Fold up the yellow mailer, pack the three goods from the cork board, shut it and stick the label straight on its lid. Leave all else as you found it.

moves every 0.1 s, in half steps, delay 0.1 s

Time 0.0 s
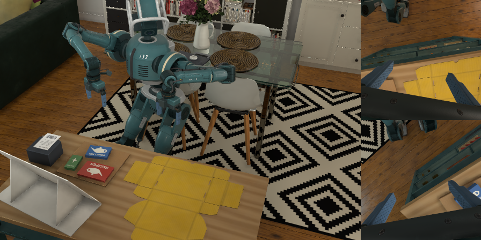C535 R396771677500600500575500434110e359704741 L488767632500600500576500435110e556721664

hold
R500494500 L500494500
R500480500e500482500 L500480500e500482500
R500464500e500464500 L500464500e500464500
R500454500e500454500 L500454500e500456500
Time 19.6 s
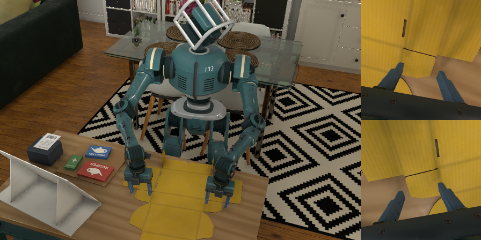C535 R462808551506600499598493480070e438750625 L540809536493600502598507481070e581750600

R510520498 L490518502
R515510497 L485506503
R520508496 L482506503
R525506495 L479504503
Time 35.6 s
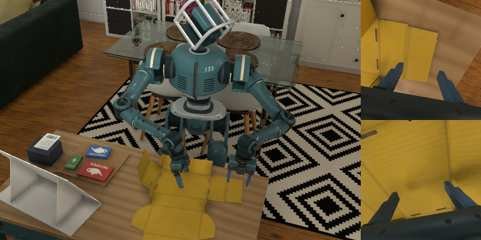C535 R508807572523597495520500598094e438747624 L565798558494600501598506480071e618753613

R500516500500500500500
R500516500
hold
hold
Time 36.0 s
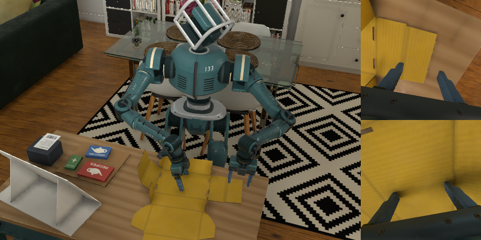C535 R508809572524597496519500598094e438748624 L565798558495600501598505481071e618754613

hold
hold
L498502496
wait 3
R500518500 L499520502500498500500
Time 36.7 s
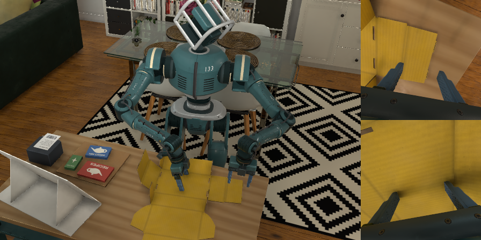C535 R508809572524597496519500598094e438748624 L565798558495600501598505480071e618754613

R500520500e499500502 L499540504
R500522500 L499550504500498500500
L499548502500496500500
L496542502
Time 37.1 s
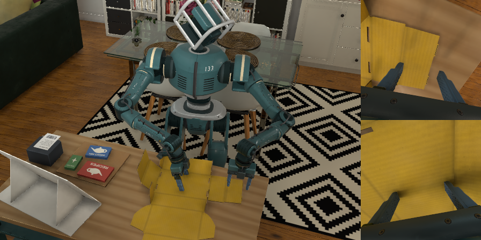C535 R508809572524597496519500598094e438747623 L565806559495600500598505482071e618757615

L494534500
L490520499
L484512500
L477512502
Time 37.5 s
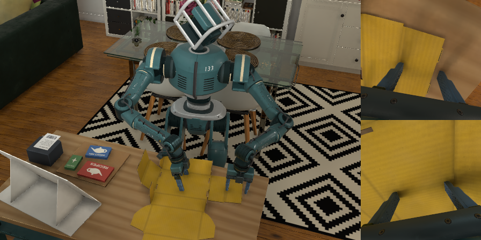C535 R508809572524597496519500598094e439747623 L564811559496600500599504483072e617759615

L475508502
L479498503
L486486501
L489472501502500507500
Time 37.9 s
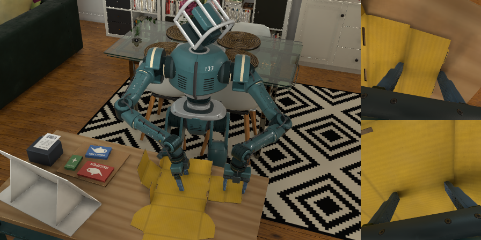C535 R508809572524597496519500598094e438747623 L561810560497600500598503483072e616759614

L486464501502502507487
L483460501502502510500
L476458503502502513481
L469462505503502515500
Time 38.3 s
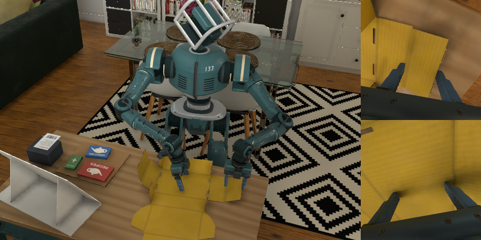C535 R508809572523597496519500598094e438747623 L561802560493600501598507483059e616756613

L462468507503502518486
L461476506506502518500
L458486506506502518491
L455494506503500515500
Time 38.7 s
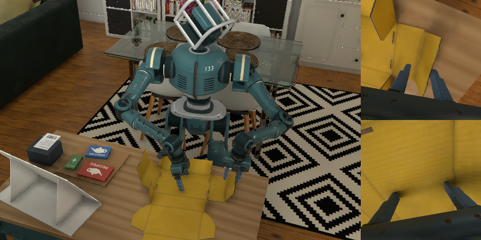C535 R508809572524597496519500598094e438747623 L555794561483599503597517483037e615756612

L458504506502500513497e490504497
L483518501
L514532496
L533546492
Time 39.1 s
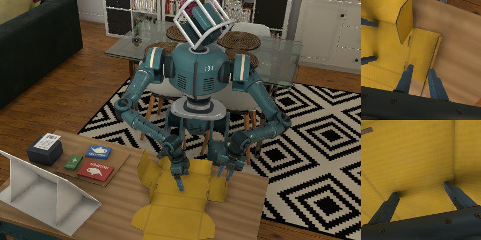C535 R508809572524597496519500598094e439747623 L549794562477597503596523483031e615756612

L536552491502500501468
L521526494
hold
L500502497
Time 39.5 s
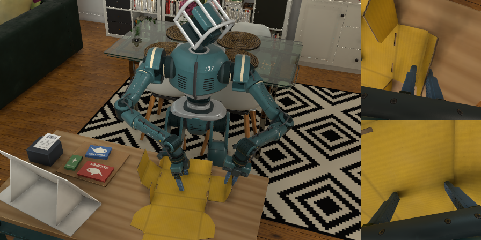C535 R508809572524597496519500598094e438746623 L555802561477597504596524483010e618758615

L500502497
hold
hold
hold
L494486498500500497500
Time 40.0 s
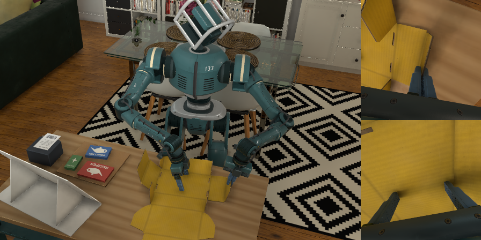C535 R508809572524597496519500598094e438746623 L556802561477597504596523483002e618758615

L490472499499500492500
L483460501499502486500
L475456502497502482500
L465454504497502482500
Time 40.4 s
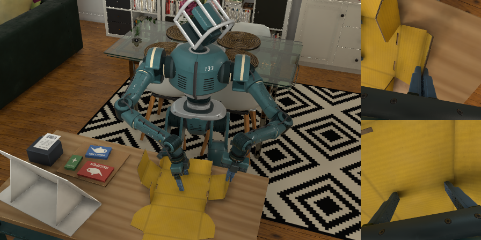C535 R508809572524597496519500598094e438746623 L553794561488599502598512483002e613754611

L455456506497500482500
L445464509498500480500e449462464
L441472510498502480500e449448464
L438484510499502483500e448446469
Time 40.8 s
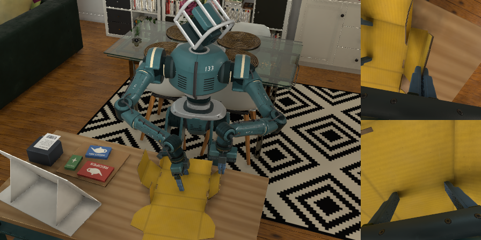C535 R508809572524597496519500598094e439747623 L543785563505600499598495483002e603746603

L441494510499500483500e446452474
L447504510499500486500e446462480
L457510508499502489500e458472488
L475512505e478486495
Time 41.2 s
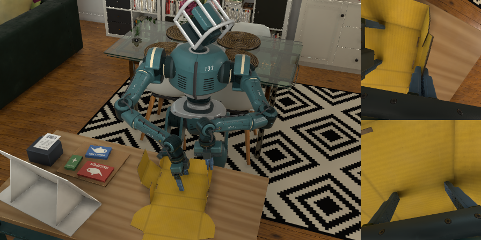C535 R508809572524597496519500598094e439747623 L532783565517598496597483483002e591736598

L490512502500500500520
hold
hold
hold
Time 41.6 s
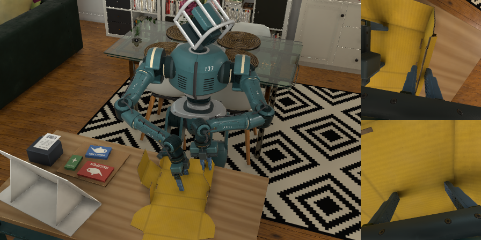C535 R508809572524597496519500598094e438747623 L531784565517598496597482483023e590736598

L501494496
L510460495e510460498
L518430492502506501513e518426497
L514450475506528502500e506442500
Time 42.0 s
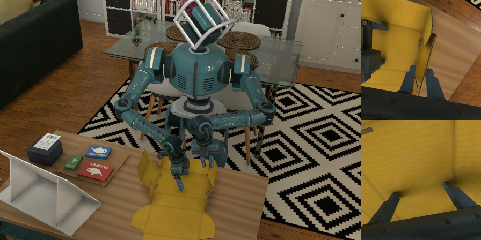C535 R508809572524597496519500598094e438747623 L533776565517599496597483481027e592728598

L504490456509552505523e497480500
L497512445509564508500
L496516444509568508521
L496518446508568506500
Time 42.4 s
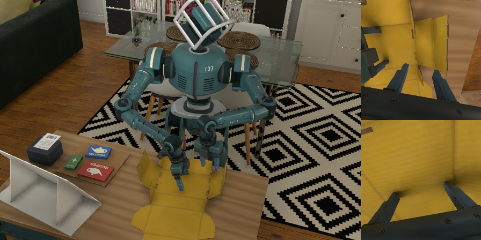C535 R508809572524597496519500598094e438747623 L533776555511599497580490441059e590726598

L496520446508568506521
L496526449508570506500
L495534456509570508519
L496544471508566506500
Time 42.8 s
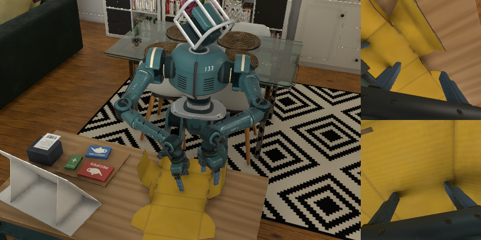C535 R508809572524597496519500598094e438747623 L532781545505600501540499408089e583729597

L497548482506562508513e484516500
L499542492506554505500
L500536497505544504509
L498534499505540504500
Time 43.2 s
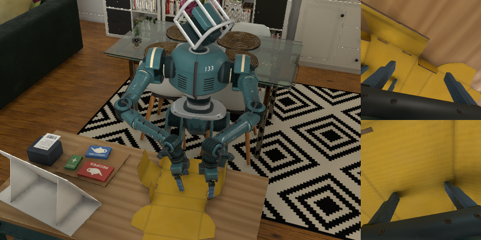C535 R508809572524597496519500598094e438747623 L532790543502600504500504400110e580733597

L500532500505536504500
L502522507503522503500
L503510515
L505498522503500500500
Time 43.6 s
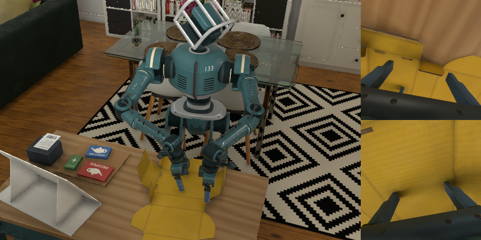C535 R508809572524597496519500598094e438747623 L532794545501600507482507402110e582735597

L506490524504500498500
L505484528507500498500
L506484536510500498500
L508486546513500498500
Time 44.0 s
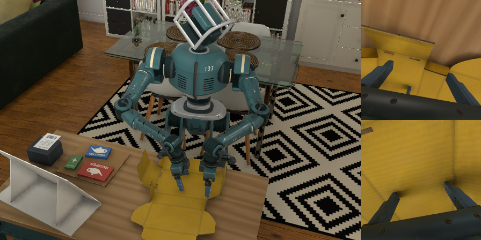C535 R508809572524597496519500598094e438746623 L533790551502600509483509402110e587734598

L508490552514500499500e527496502
L510498556515500497500e530496505
L510506556517500496500
L510512556517500496500
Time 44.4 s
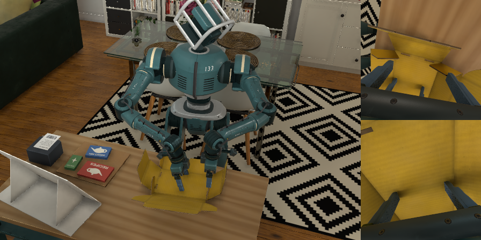C535 R508809572524597496519500598094e438747623 L535787561503599516483516403110e593733598

L510516553515500497500
L508522549515500497500
L508528543514500499500
L505532528497500500500
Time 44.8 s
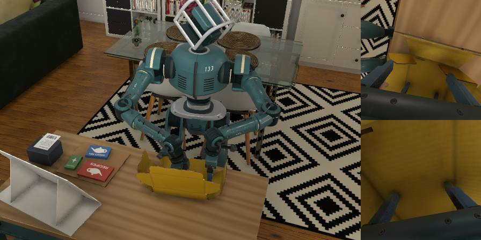C535 R508809572524597496519500598094e438747623 L536790572504597523483523404109e598736600

L504530511482500503500
L501522498486500501500
L499516492497500500491
L498512487504500498500
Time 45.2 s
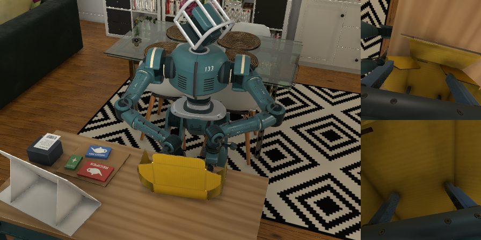C535 R508809572524597496519500598094e439747623 L537792573502599512482512402106e602737601

L499512486507500498484
L497514485506500500500
L497514485503500500488
L497514485
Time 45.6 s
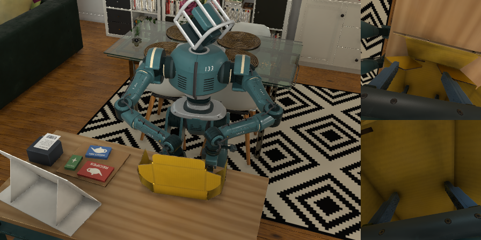C535 R508809572524597496519500598094e438747623 L536792570503599515482515403081e600737600

L499514486501500498488
L497516485499500502500
L496516486497500500488
L497516485492498501500
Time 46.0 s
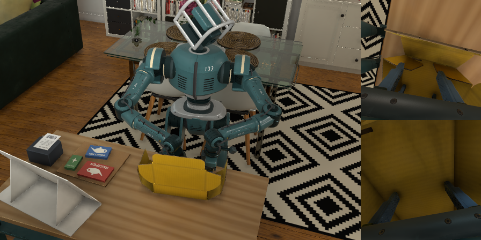C535 R508809572524597496519500598094e438747623 L535793568503599513482514403060e598737600

L496516486490500502489
L499516489493500502500
hold
L501514496
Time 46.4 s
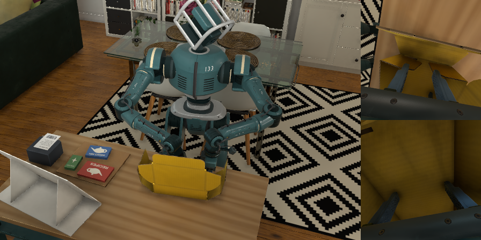C535 R508809572524597496519500598094e438747623 L535793566501600508482508402049e599737600

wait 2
R500488500 L498516496501500498500
R500450500500504500497 L495518496504500498490
R503406497506520492500 L498520496504500498500
R500384500517536486494 L500524497507500498483
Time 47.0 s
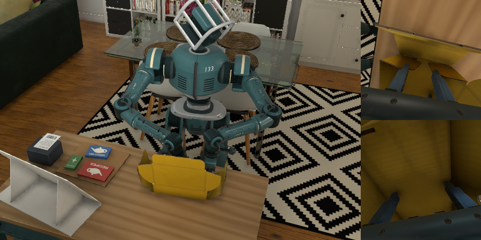C535 R508801572524597496522499598091e437743623 L534794566502600509482510402042e598738600

R490382502523542483500e472450505 L500522497507500498500
R472390505521544481500e461456512 L500520497506500500490
R437422509521544481500e437480530
R403458515524544481494e419500549
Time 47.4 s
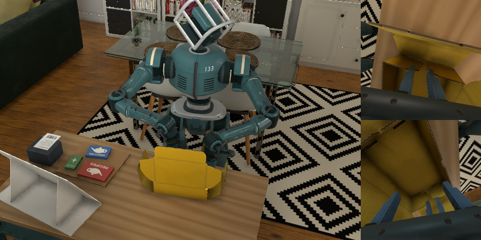C535 R503777573536593500550480584088e427735626 L534796566502599514482514403019e596738600

R386484516524542481500e414508561
R381496516521542481500
R384500516521542481497
R382500515523544483494
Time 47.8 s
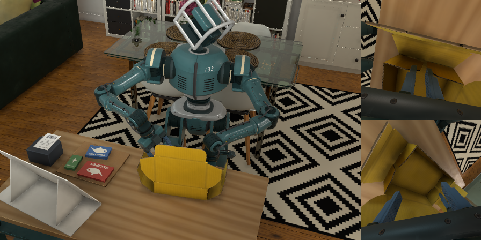C535 R479773577550587501570459559079e410737641 L534796566502599514482514403019e596739600

R382500515523544483500
R385506515523542483497
R392528513523542483500e464506561
R410554510521542484500e473510553
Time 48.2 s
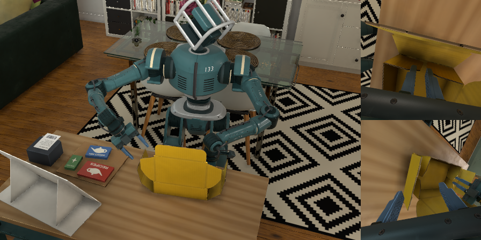C535 R453773581561579497577442526073e399739656 L534796566502599514482514403020e596738600

R446586504521542484500e485526542
R479606500520540483496e495538527
R495586496516530487500
R500550497508518494500
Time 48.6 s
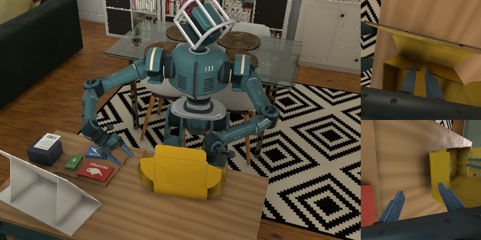C535 R443792582569572489572431493069e398745662 L534796566502599514482514403019e596738600

R501522498503508497500
hold
hold
hold
